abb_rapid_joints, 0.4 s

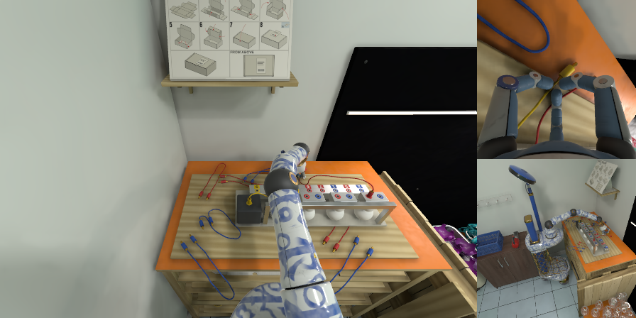R joints -10 75 -51 55 59 45 45, 768 -152 878, 40 -16 -90, 10 -97 22, 12, tips 0 -15 132, 11 7 131, -12 7 131. Torso joints 569. Base. Head 0 40. Camera 25 151 1603, 76 0 -64, 0 -100 0
MoveAbsJ [-10.4,74.5,-51.1,55.3,59.3,44.9,45.3], vmax, fine, tool0;
g_MoveTo 11.7;
Set_thumb [0.0,-14.6,131.6];
Set_index [11.4,6.6,131.1];
Set_middle [-11.8,7.1,131.0];
Set_torso [568.7];
Set_base [0.0,0.0,0.0];
Set_head [0.1,40.1];

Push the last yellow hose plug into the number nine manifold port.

MoveAbsJ [-10.3,74.6,-51.0,55.2,59.4,44.8,45.3], vmax, fine, tool0;
g_MoveTo 8.9;
Set_thumb [0.0,-12.8,131.9];
Set_index [10.7,6.1,131.4];
Set_middle [-10.1,5.9,131.5];
